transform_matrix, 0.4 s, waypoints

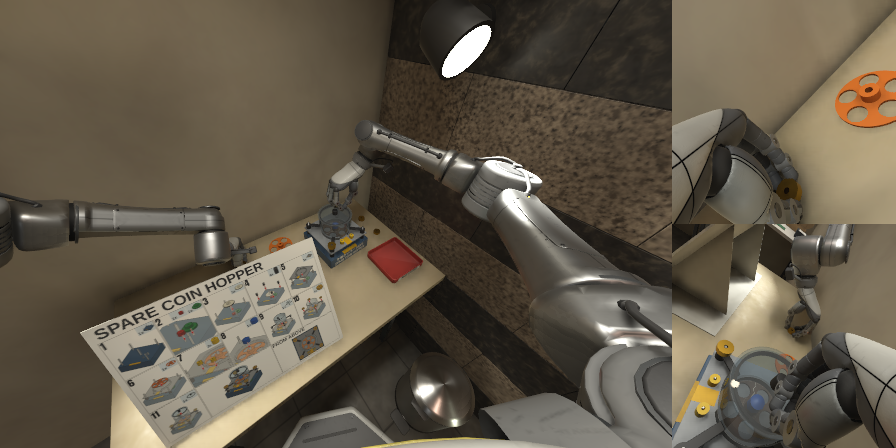R 708 -136 164, 1 1 -100, -21 98 1, 0, tips 18 47 131, 24 58 132, 6 61 133, -11 66 131. L 638 227 17, -1 0 -100, -99 -17 1, 18, tips 16 -33 134, 25 -67 136, 6 -68 136, -11 -61 131. Base. Head -10 44. Camera 133 -13 648, 71 -12 -70, -17 -99 0
right matrix: -0.977 -0.211 0.008 0.708 -0.211 0.977 0.008 -0.136 -0.009 0.007 -1.000 0.164; gripper: 0.000; thumb: 0.018 0.047 0.131; index: 0.024 0.058 0.132; middle: 0.006 0.061 0.133; ring: -0.011 0.066 0.131
left matrix: 0.165 -0.986 -0.007 0.638 -0.986 -0.165 0.000 0.227 -0.001 0.007 -1.000 0.017; gripper: 0.018; thumb: 0.016 -0.033 0.134; index: 0.025 -0.067 0.136; middle: 0.006 -0.068 0.136; ring: -0.011 -0.061 0.131
base: 0.000 0.000 0.000
head: -0.168 0.768

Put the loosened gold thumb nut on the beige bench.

right matrix: -0.977 -0.211 0.002 0.708 -0.211 0.977 0.007 -0.137 -0.004 0.006 -1.000 0.149; thumb: 0.017 0.045 0.132; index: 0.025 0.060 0.133; middle: 0.006 0.063 0.135
left matrix: 0.165 -0.986 -0.008 0.639 -0.986 -0.165 0.000 0.227 -0.001 0.008 -1.000 0.016; gripper: 0.021; thumb: 0.015 -0.032 0.133; index: 0.026 -0.069 0.136; middle: 0.006 -0.070 0.136; ring: -0.011 -0.064 0.131
head: -0.169 0.770
